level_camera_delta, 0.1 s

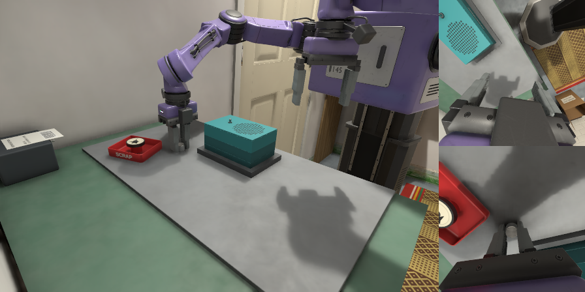R -106 301 654, 0 100 0, 75 0 66, 25. L 222 135 544, 0 100 0, 100 0 1, 94. Base. Camera 325, 1 42 91, 100 -2 0

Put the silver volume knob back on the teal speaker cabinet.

R502476500500493500475 L500500500500500500501 B500500500
